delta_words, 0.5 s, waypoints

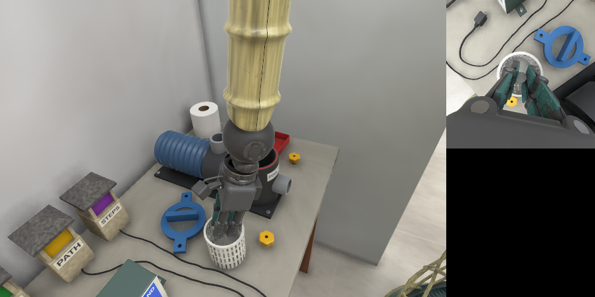R -50 480 344, -28 96 -4, -15 0 99, 16. Base. Camera 596, -7 62 78, 99 11 0

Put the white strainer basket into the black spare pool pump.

R right 5 up 172 away 9 cw 14 close 6 B500500500
